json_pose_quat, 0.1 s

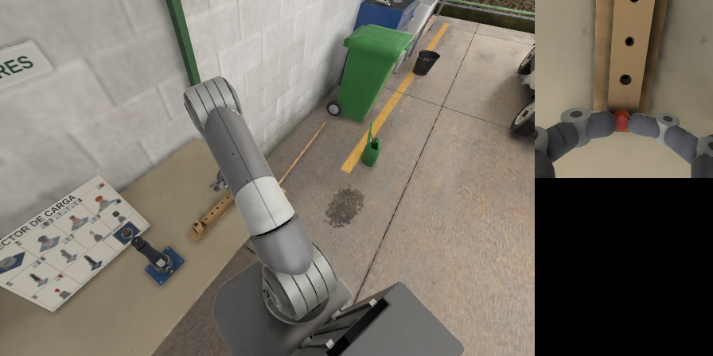R 594 -89 36, 4 2 -100, 93 37 4, 10, tips 0 -19 157, 30 107 171, 0 14 159, -30 106 171. Base. Camera 1 115 942, 50 -34 -80, -57 -82 0
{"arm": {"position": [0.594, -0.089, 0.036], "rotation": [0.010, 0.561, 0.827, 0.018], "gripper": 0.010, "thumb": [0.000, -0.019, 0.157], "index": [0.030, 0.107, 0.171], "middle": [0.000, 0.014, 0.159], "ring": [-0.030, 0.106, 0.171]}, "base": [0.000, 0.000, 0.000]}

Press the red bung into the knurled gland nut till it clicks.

{"arm": {"position": [0.594, -0.089, 0.044], "gripper": 0.000, "thumb": [0.000, -0.009, 0.151], "index": [0.030, 0.105, 0.172], "middle": [0.000, -0.003, 0.149], "ring": [-0.030, 0.097, 0.175]}}
